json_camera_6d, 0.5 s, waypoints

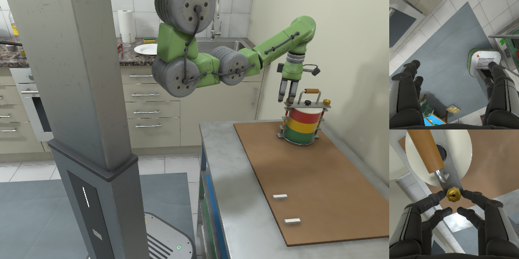R 350 -118 984, -3 83 55, -30 52 -80, 31, tips 18 -23 147, 18 23 146, -18 13 144, -18 -11 143. L -463 -338 1261, -3 83 56, 83 33 -44, 126, tips 18 74 147, 18 -74 147, -18 -74 147, -18 74 147. Base. Camera 629, 3 -83 -56
{"right": {"position": [0.350, -0.118, 0.984], "rotation": [0.953, 0.187, -0.237, -0.301, 0.522, -0.798], "gripper": 0.031, "thumb": [0.018, -0.023, 0.147], "index": [0.018, 0.023, 0.146], "middle": [-0.018, 0.013, 0.144], "ring": [-0.018, -0.011, 0.143]}, "left": {"position": [-0.463, -0.338, 1.261], "rotation": [0.551, -0.450, 0.703, 0.834, 0.327, -0.444], "gripper": 0.126, "thumb": [0.018, 0.074, 0.147], "index": [0.018, -0.074, 0.147], "middle": [-0.018, -0.074, 0.147], "ring": [-0.018, 0.074, 0.147]}, "base": [0.000, 0.000, 0.000]}

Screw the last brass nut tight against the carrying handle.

{"right": {"position": [0.352, -0.110, 0.974], "rotation": [0.881, -0.245, 0.404, 0.472, 0.501, -0.726], "gripper": 0.032, "thumb": [0.018, -0.024, 0.147], "index": [0.018, 0.024, 0.146], "middle": [-0.018, 0.024, 0.147], "ring": [-0.018, -0.023, 0.146]}, "left": {"position": [-0.463, -0.338, 1.261], "rotation": [0.551, -0.451, 0.703, 0.834, 0.327, -0.444], "gripper": 0.126, "thumb": [0.018, 0.074, 0.147], "index": [0.018, -0.074, 0.147], "middle": [-0.018, -0.074, 0.147], "ring": [-0.018, 0.074, 0.147]}, "base": [0.000, 0.000, 0.000]}
